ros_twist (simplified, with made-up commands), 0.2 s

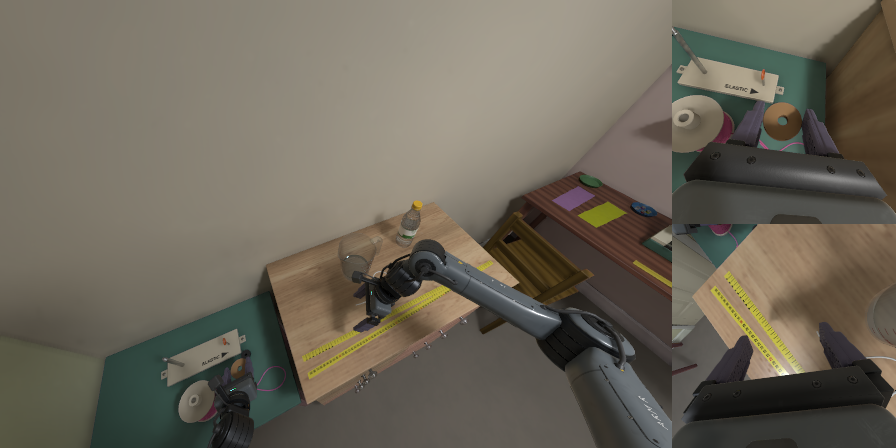R 459 -120 290, 0 46 -89, 97 -22 -11, 94. L 391 269 157, 74 24 -64, 30 -95 0, 54. Base. Camera 236 -13 978, 64 -11 -76, -16 -99 0

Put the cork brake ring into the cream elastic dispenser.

right_twist: {linear: {x: 0.000, y: 0.000, z: 0.000}, angular: {x: 0.00, y: 0.00, z: 0.00}}
right_gripper: {position: 0.094}
left_twist: {linear: {x: 0.073, y: 0.238, z: 0.019}, angular: {x: -0.02, y: 0.02, z: 1.21}}
left_gripper: {position: 0.051}
cmd_vel: {linear: {x: 0.000, y: 0.000}, angular: {z: 0.00}}
